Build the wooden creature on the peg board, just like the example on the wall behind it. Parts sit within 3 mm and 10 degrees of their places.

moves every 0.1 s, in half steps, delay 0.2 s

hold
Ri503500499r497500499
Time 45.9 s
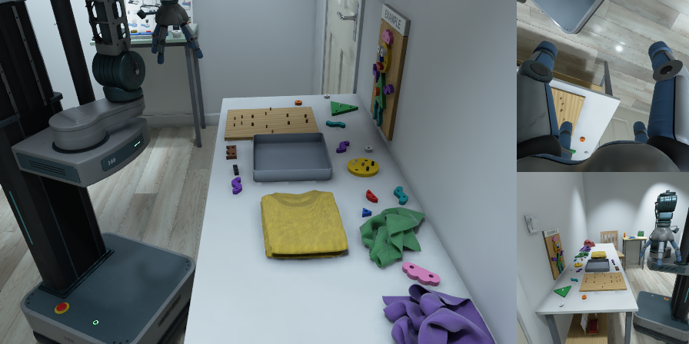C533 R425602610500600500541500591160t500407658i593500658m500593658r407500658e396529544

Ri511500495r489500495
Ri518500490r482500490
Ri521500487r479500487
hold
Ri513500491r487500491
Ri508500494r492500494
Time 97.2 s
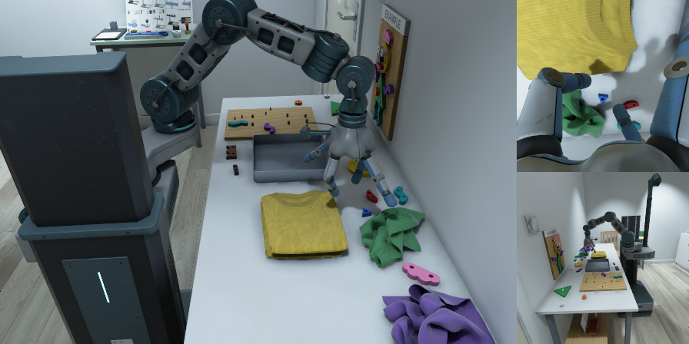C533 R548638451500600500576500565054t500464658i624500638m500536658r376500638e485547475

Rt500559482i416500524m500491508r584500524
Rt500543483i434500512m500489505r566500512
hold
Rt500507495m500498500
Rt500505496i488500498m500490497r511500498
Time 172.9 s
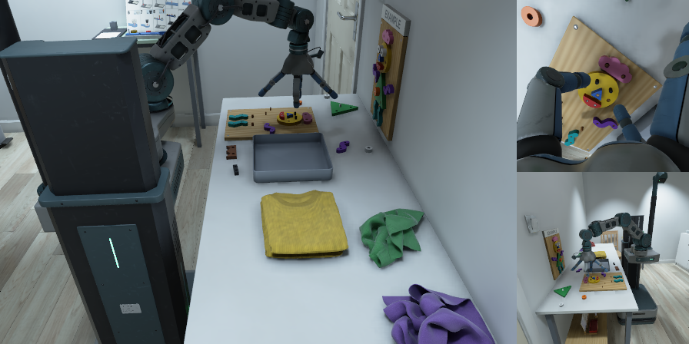C533 R529638584500600500485500401056t500462657i624500638m500538658r376500638e467554549

B566500494
B564500493
B561500492
B556499492
B549500493
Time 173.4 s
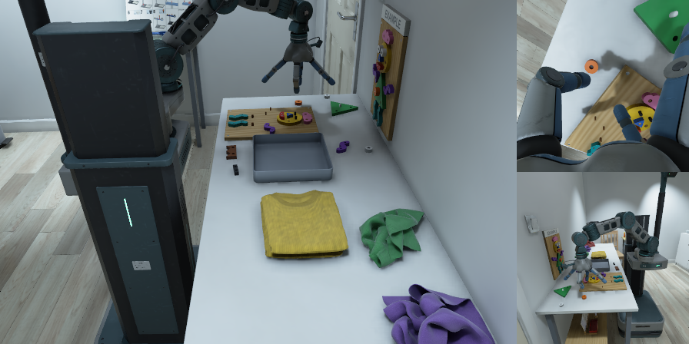C533 R532638617500600500482500402056t500462657i624500638m500538658r376500638e469554583

B541500496
B532500497
B521500497
B510500498
R500498498
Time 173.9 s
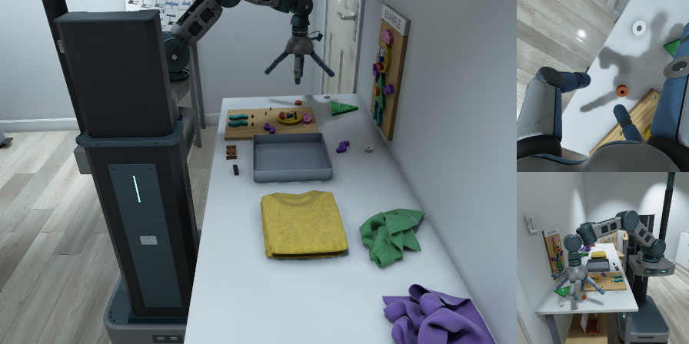C533 R535638637500600500480500402056t500462657i624500638m500538658r376500638e471554607

hold
hold
hold
R514488499500504500500t500508500m500491500
R534476497500508500500t500502499m500496499
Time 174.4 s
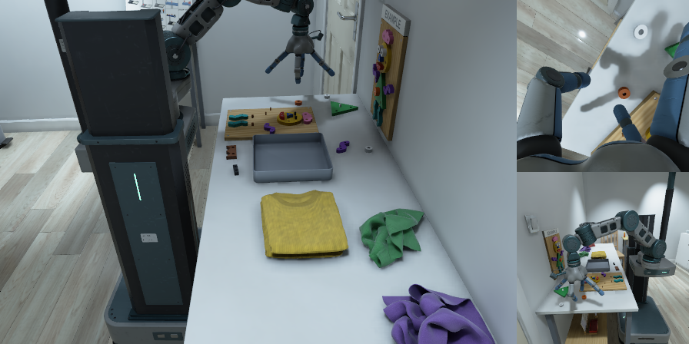C533 R535638638500600500479500402056t500462657i624500638m500538658r376500638e472554609

R570480494500516500500t500505498i498500502m500491497r504500504
R596494493500522500500t500505500i500500499m500495500r499500500
R604518493500528500500t500503501m500497501
R592538494500528500500t500502501m500499501
R562556496502522500500m500501500
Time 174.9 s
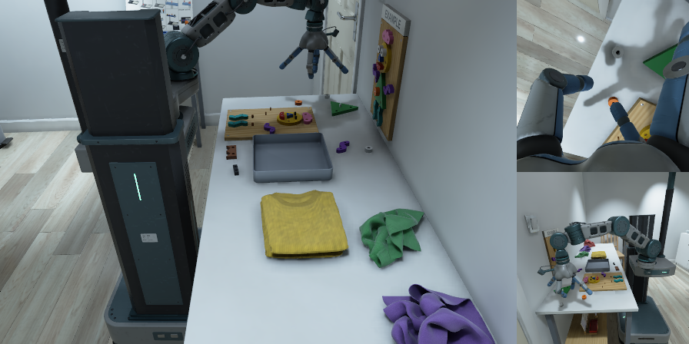C533 R553635637500600499464499407040t500470657i624500639m500529657r377500639e488563608

R536566499502516498500t500504499i499500501m500495498r501500501
R514554501502510498500t500503500i500500499m500498500r500500499
R504534502t500502499i499500500m500496499r501500500
R502516500t500504499i497500503m500493498r503500503
R500506500t500501500i501500500m500499500r499500500
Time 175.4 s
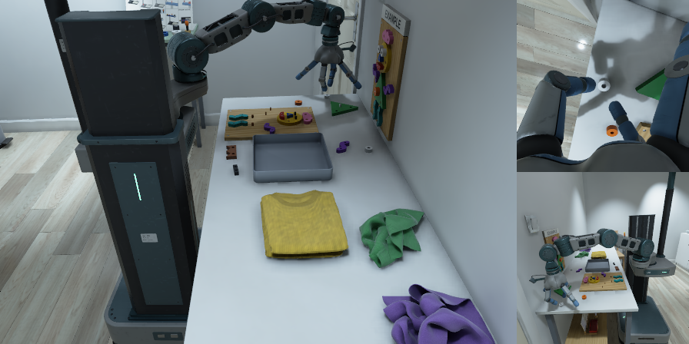C533 R562648637500600500452500412035t500473657i623500639m500527656r377500639e497574607

Rt500503499i499500501m500496499r501500501
Rt500499501i501500499m500502501r499500499
Rt500499501i501500499m500503502r499500499
R500504498m500504502
R500510498
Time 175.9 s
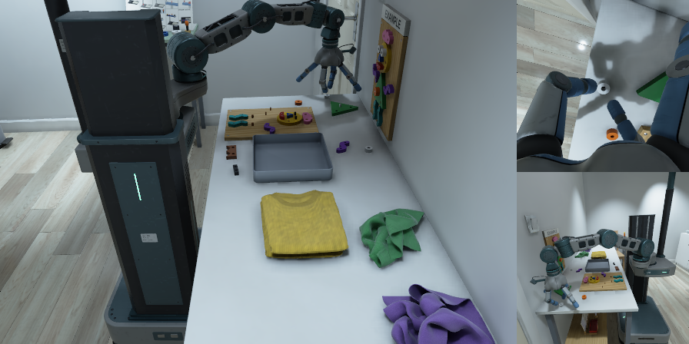C533 R562649636500600500452500412030t500475656i623500639m500523656r377500639e497574607

R500518498
R500524498
R500524498
R500520500
R498514502
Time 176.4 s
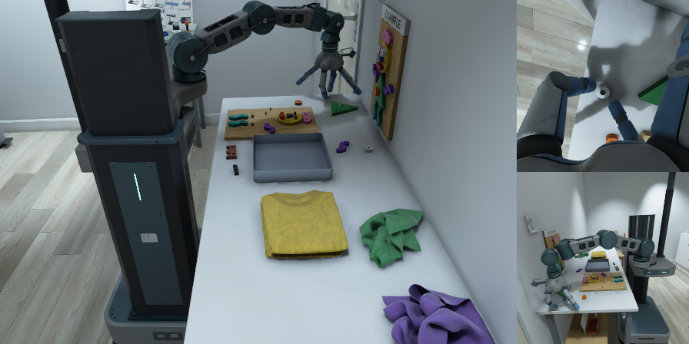C533 R562653636500600500452500412034t500473657i624500638m500527657r376500638e497576607

hold
hold
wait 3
Rt500505500m500495500
hold
Rt500505500m500495500
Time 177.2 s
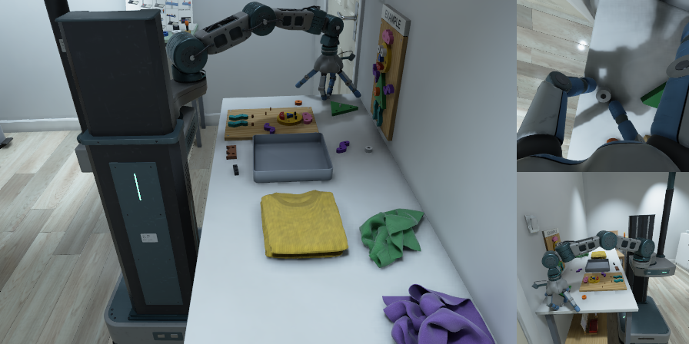C533 R562656636500600500452500412034t500474657i624500638m500527657r376500638e497577607

Rt500505500m500495500
Rt500505500m500495500
Rt500505500m500495500
Rt500501499m500498499
Rt500504497i498500502m500492496r502500502
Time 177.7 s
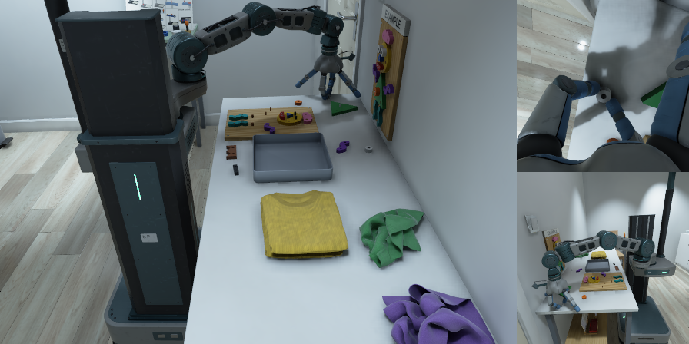C533 R562656636500600500452500412020t500481658i624500638m500520658r376500638e497577607

Rt500508496i493500506m500487493r507500506
Rt500510495m500484492
R500490500i493500506r507500506
R500472498i493500505r507500505
R493452489i493500505r507500505
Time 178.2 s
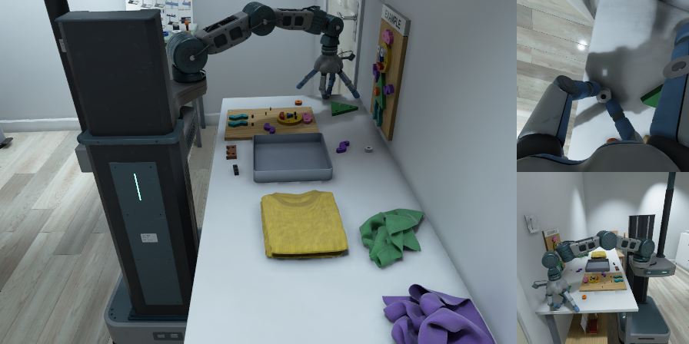C533 R562656636500600500452500412017t500482657i618500643m500519657r382500643e497577607

R481440472i493500505r507500505
R465444451i493500505r507500505
R451458428i493500505r507500505
R444474417498492500500e437438472
R442486415498476500500e441450471
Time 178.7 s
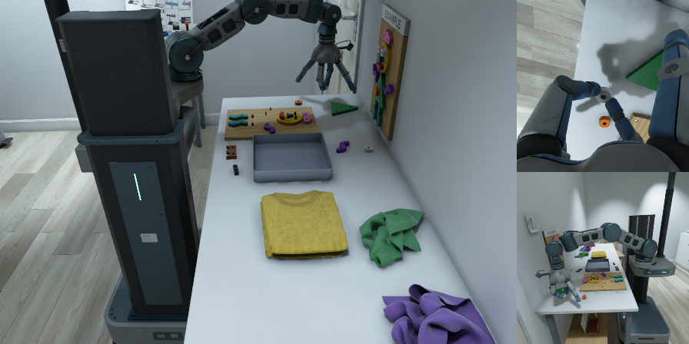C533 R557643629500600501452501412017t500482657i609500650m500519657r391500650e492567605

R442496417498456502500i500500499r500500499
R444500417498440502500
R446500418498430502500i500500499r499500499
R449500422498426500500i495500503r505500502
R449500424500428500500i492500504r507500504
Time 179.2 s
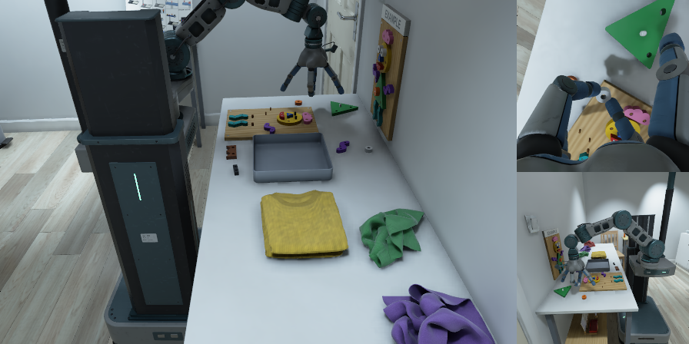C533 R543641607500600500485500401017t500482657i605500652m500519657r395500652e477552596

R449500428500434502500
R456504434498444502500i496500502r505500503
R463510443498456500500
R474514458498470500500
R484518477498484502500
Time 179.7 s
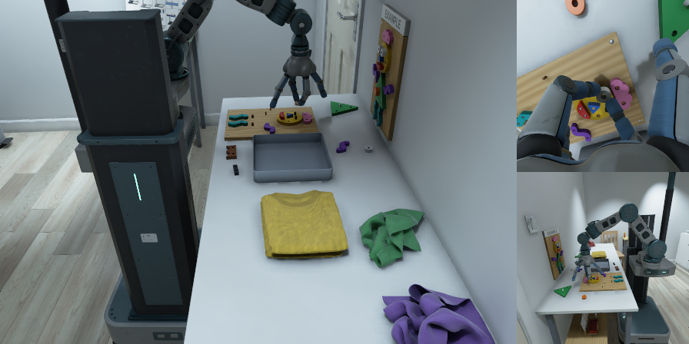C533 R530642588500600500542500409017t500482657i598500655m500519657r401500656e466544588

R495516494
hold
R500502500500500500500
hold
R500500500
hold
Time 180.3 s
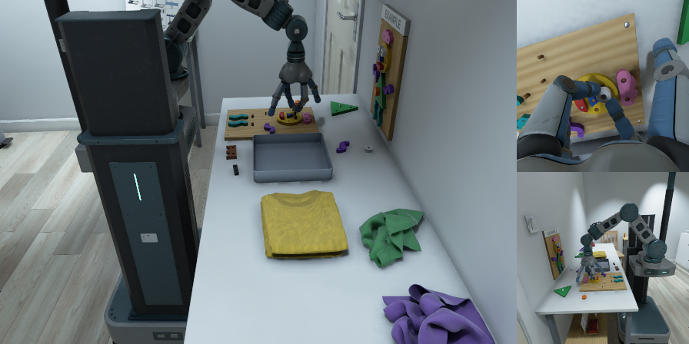C533 R527645584500600500552500414017t500482657i598500656m500519657r402500656e465544586

R502502500
R500504502
R500508502
R498510502
R500512500
R500512500
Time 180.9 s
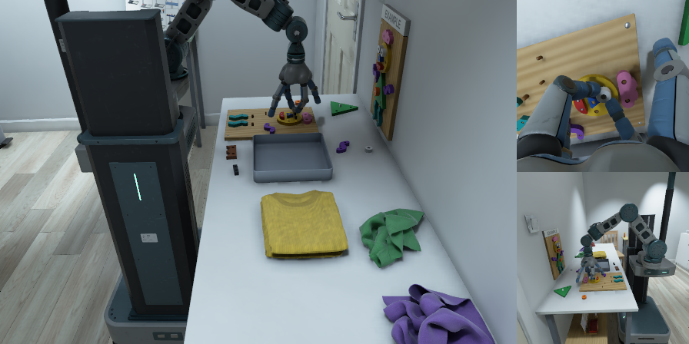C533 R527646584500600500552500414017t500482657i598500656m500519657r402500656e465544586

R500512500
R500510500
R500508500
hold
hold
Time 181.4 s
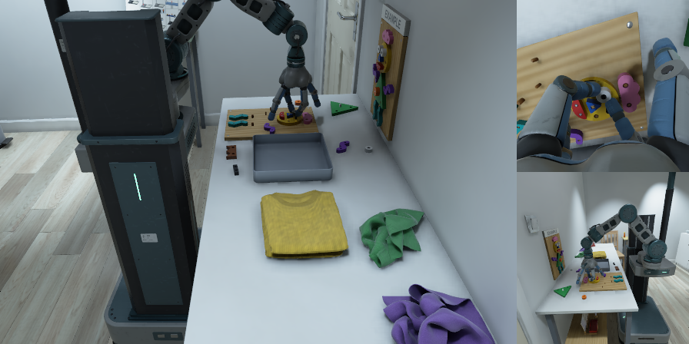C533 R527649584500600500552500414017t500482657i598500656m500519657r402500656e466545586

hold
Rt500506498i499500500m500489495
Rt500502499i499500500m500497498
Rt500499500i501500500m500501500
Rt500497500i501500500m500504500
Rt500495500i502500499m500505500r498500499
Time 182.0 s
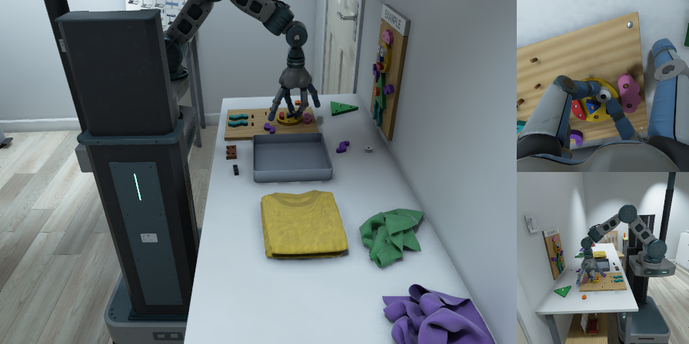C533 R527649584500600500552500414019t500481657i598500656m500520657r402500656e467545586

Rt500492500i513500492m500508500r486500492
Rt500494500i515500491m500506500r481500488
Ri517500489m500503500r482500488
R500496500i515500489r487500491
R500484500i511500491r490500492
R500474500i508500493r493500494
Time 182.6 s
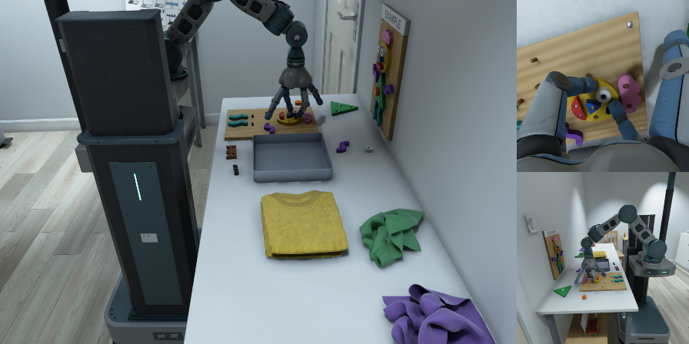C533 R527649584500600500552500414034t500473657i612500648m500527657r387500647e467545586

R500474500
R500480500
Rr499500499
R500496500r499500499
hold
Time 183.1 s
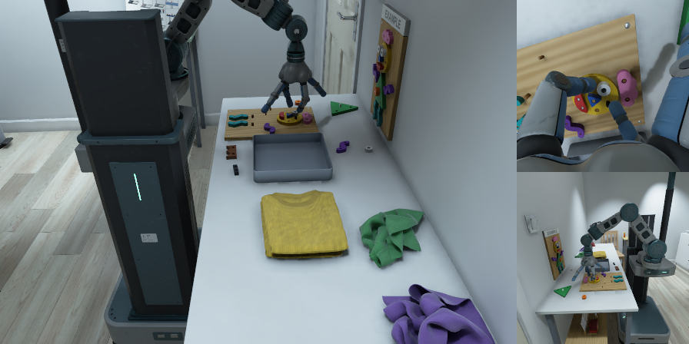C533 R527644584500600500552500414035t500473657i623500638m500527657r377500639e465543586

hold
R502498500t500498500m500502500
R510488505500494500500t500486500m500514500
R523480512500486500500t500474500m500526500
R547480526500474500500t500466500m500535500
R570488538500462500500t500462500m500539500
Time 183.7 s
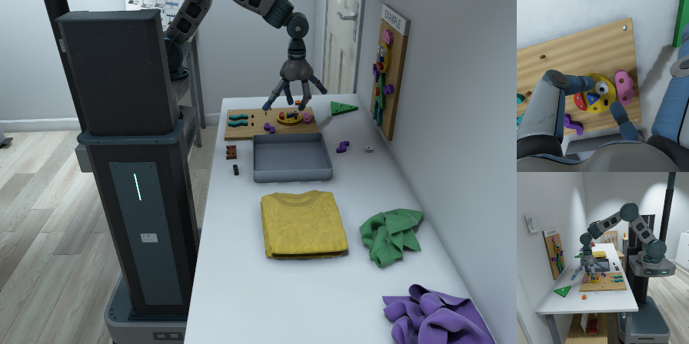C533 R528642585500600500554500416048t500466657i624500638m500533657r376500638e465543586

R586496544500450500500t500470500m500532500
R590498546500442500500e572546516
R592500546502438500500
R591502548502436498500
R590508546502442498500
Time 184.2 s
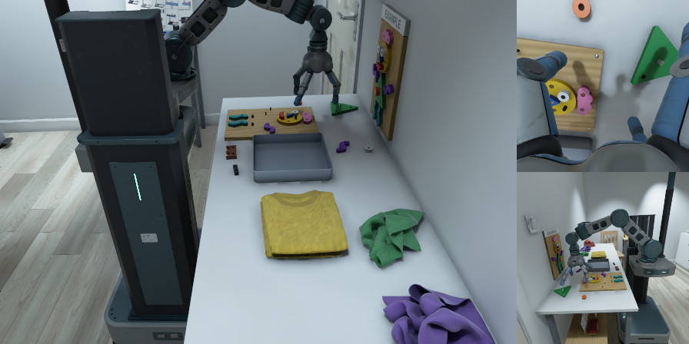C533 R548640595499600499584500445138t500421658i624500638m500578658r376500638e478550590

R582514545500448498500
R565526534500460498500
R546534524502472498500
R525532512502484498500
R510524505
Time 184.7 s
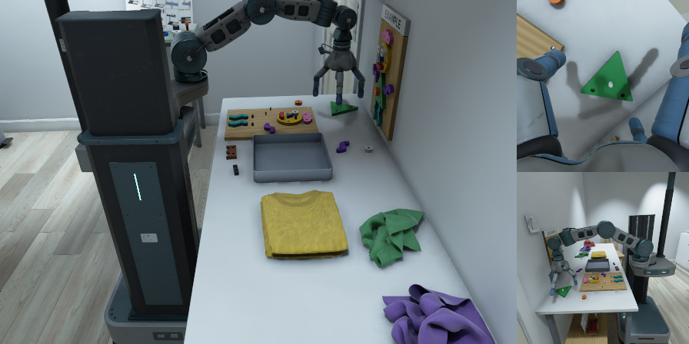C533 R568644606499600499599501488140t500420658i624500638m500579658r376500638e498564592

hold
hold
R500500498500500500500
hold
hold
R498508500
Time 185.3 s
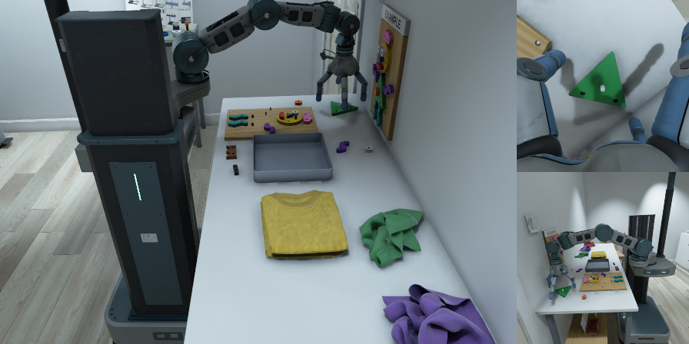C533 R571648607500600500600500494140t500420658i624500638m500579658r376500638e502568592

R498518500
R498528500
R500530500
R500526500
R500520500
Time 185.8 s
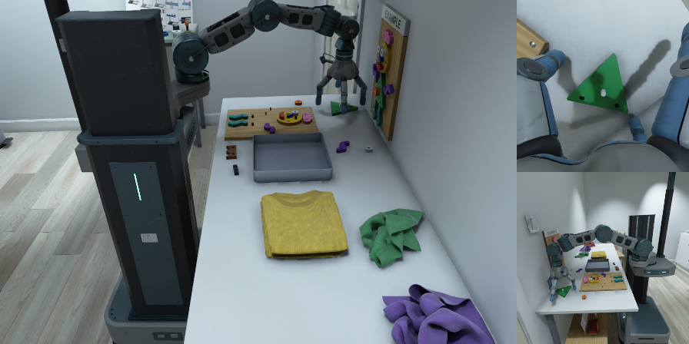C533 R570652607500600500600500493140t500420658i624500638m500579658r376500638e502569592

hold
R500502500
hold
R500500500
hold
Rt500505500m500496500
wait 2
Rt500505500m500496500
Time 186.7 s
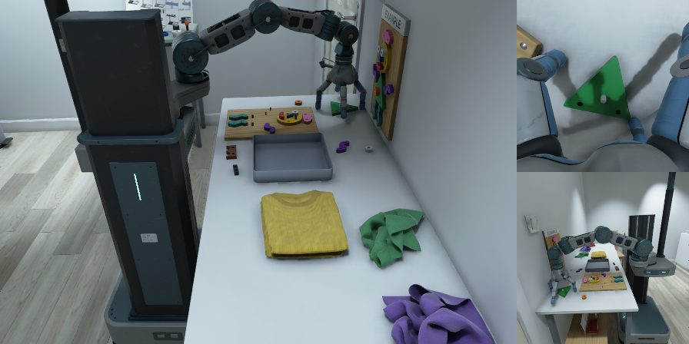C533 R570656607500600500600500493139t500421658i624500638m500579658r376500638e502571593

Rt500505500m500496500
Rt500505500m500496500
Rt500505500m500496500
Rt500505500m500496500
Rt500505500m500496500
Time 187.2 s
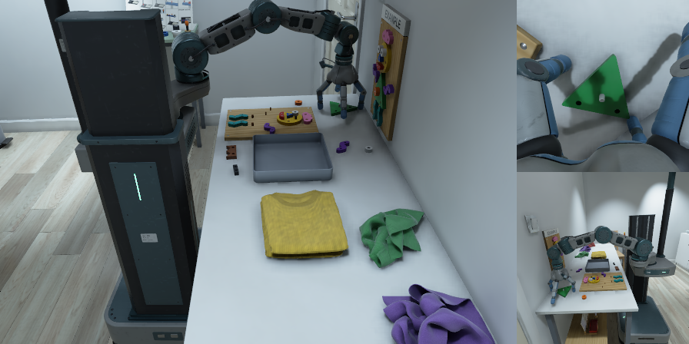C533 R571656607500600500600500493124t500430658i624500638m500573658r376500638e502571593

Rt500505500m500496500
Rt500505500m500496500
Rt500505500m500496500
Rt500505500m500495500
Rt500505500m500495500
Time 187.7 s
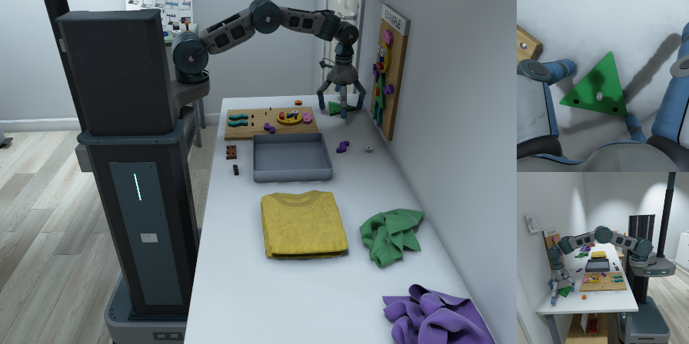C533 R571656607500600500600500493112t500437658i624500638m500568658r376500638e502571593

Rt500505500m500495500
Rt500505500m500495500
Rt500505500m500495500
Rt500505500m500495500
Rt500501500m500499500
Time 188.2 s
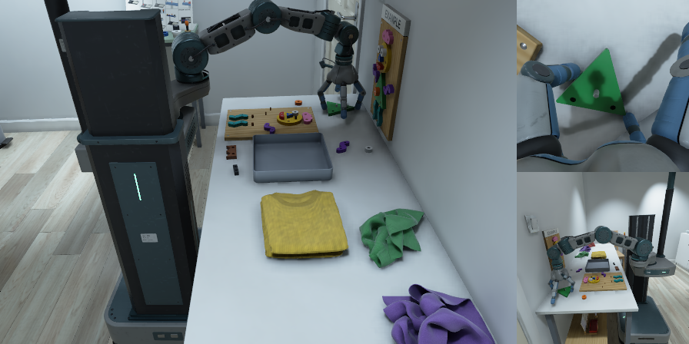C533 R571656607500600500600500493099t500444658i624500638m500562658r376500638e502571593

Rt500504500i499500501m500493500r501500501
Rt500504499i496500504m500492499r505500504
Rt500505499i495500505m500491499r507500506
R500490500t500505499i493500505
R500472500500502500500i493500505m500492500r507500505
R490454495500512500500i493500505r507500505
R471442489500526500500i493500505r507500505
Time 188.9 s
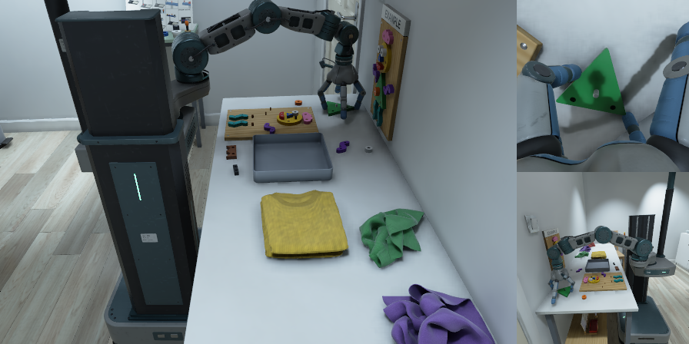C533 R571655607500600500600500493095t500446657i619500642m500560657r382500643e502571593

R446442479500540500500r507500505
R423456471500554500500i494500504r507500505
R410474464500564502500i494500504r505500503
R406486462500568502500
R410494462500570502500e421464493
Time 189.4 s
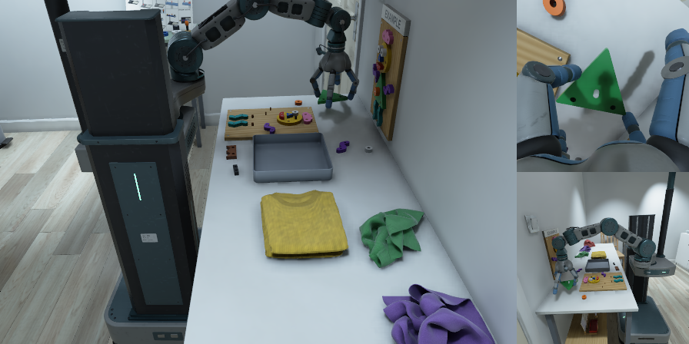C533 R561643603501600500594499466095t500446657i610500649m500561658r391500650e491559592

R412498464498572502500i498500501r501500501e425468495
R413500466498572502500
R417500465498572500500
R415500466500572500500r499500499
R415498466500572502500
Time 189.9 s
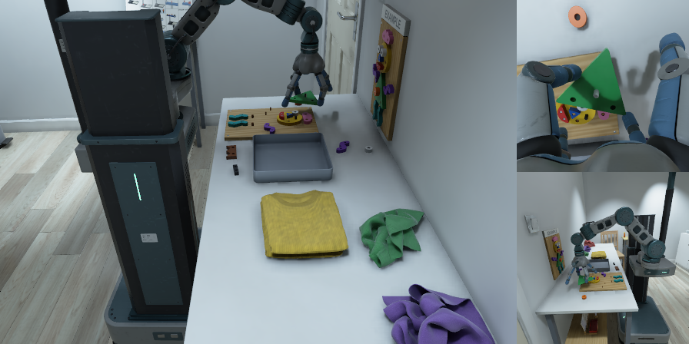C533 R537641593500600500555500416095t500446657i605500652m500561658r395500652e470547590

R412498464500572502500
R410500464500570502500r501500500
R408500464500566502500
R408500464498560502500
R417504467498548502500
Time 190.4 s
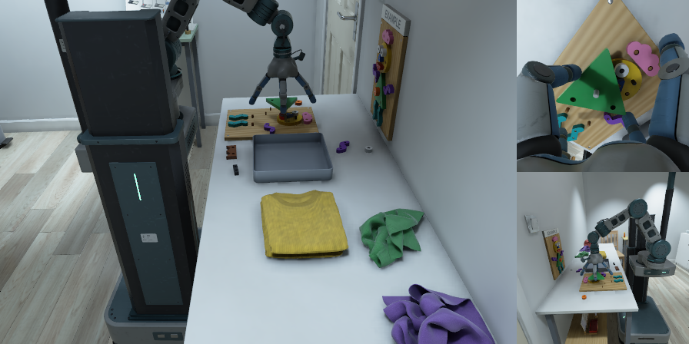C533 R514641584501600500492500400095t500446657i605500652m500561658r394500651e452539587

R431510472500536502500
R454516480500524502500
R477518490500512500500
R492514497498504500500
hold
